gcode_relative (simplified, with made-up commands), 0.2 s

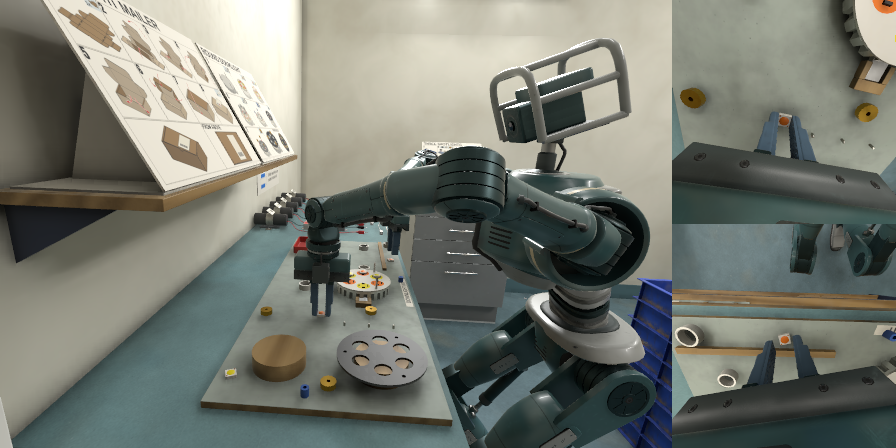R 331 -216 52, 0 0 -100, -26 97 -1, 26. L 515 164 35, 0 0 -100, -100 1 0, 17. Base. Camera 455 828 392, 5 -97 -25, -100 -6 3

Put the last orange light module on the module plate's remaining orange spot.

T2 G91 G1 X-7.3 Y-19.9 Z17.5 A0.0 B0.0 C0.0 S9.5
